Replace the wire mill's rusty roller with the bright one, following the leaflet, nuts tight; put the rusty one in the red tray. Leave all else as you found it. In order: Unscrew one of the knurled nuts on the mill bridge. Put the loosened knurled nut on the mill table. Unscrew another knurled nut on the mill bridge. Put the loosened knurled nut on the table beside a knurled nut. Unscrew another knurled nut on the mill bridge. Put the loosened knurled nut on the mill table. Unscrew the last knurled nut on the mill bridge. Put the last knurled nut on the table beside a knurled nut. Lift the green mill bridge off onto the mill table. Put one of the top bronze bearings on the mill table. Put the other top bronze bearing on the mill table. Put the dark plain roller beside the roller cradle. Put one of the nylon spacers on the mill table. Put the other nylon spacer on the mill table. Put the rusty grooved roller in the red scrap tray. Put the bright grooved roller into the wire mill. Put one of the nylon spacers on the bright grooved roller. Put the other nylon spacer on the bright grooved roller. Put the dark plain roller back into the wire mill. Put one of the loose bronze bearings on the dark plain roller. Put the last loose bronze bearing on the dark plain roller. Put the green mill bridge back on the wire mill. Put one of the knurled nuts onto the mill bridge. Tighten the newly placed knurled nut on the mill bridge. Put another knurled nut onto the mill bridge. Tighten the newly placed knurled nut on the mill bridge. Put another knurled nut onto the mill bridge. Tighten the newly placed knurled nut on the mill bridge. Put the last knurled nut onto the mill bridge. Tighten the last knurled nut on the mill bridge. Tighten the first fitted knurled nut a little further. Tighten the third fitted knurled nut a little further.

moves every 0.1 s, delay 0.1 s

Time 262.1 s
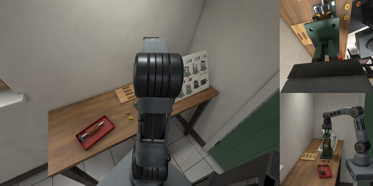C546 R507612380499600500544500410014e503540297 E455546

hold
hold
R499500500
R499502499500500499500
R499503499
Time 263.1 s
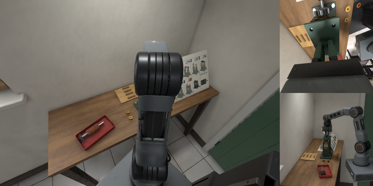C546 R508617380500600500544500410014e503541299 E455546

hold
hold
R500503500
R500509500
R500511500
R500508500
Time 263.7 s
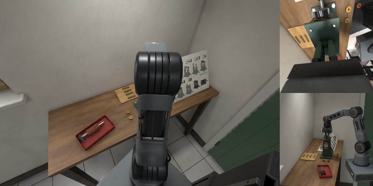C546 R508620380500600500545500410014e503541299 E455546

R500504500
hold
hold
R500501500500501500518
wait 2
R499501500500500500500
hold
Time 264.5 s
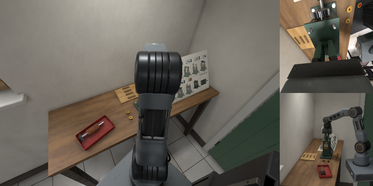C546 R508622380500600500544500410014e503541301 E455546

R500501500
hold
hold
R500493500
R500481500
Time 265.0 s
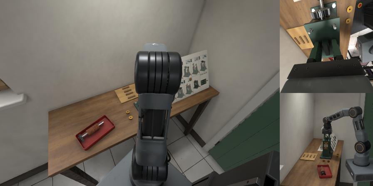C546 R508622380500600500544500410032e503541301 E455546

R506472494500493500500
R517470484500479500503
R529480475500468500500
R537499468499463500500
R537520468499462500500
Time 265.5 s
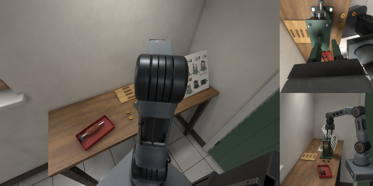C546 R514610374500600501566501425032e503539292 E455546

R532537472499461500500
R524549479500461500500
R517556485500461500500
R511558490500461500500
R507559493500461499500
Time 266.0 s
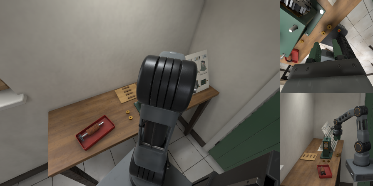C546 R530630361499600500599501486035e506539290 E455546

R504554496500464499500
R502544498500471500500
R501529499500481500500
R500513499500491500500
hold
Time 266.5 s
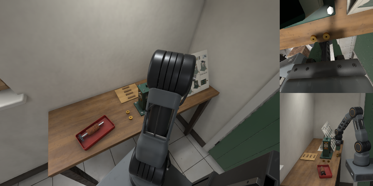C546 R532655358500600500591500542035e512543304 E455546

hold
hold
R500512501
R500524501
R500526501
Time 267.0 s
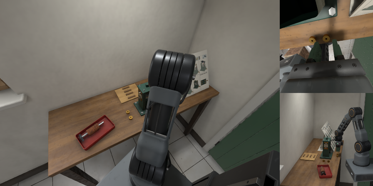C546 R532659359500600500590500544035e512544306 E455546

R499520500
R499517499
R500515500
R501509500
R500503500
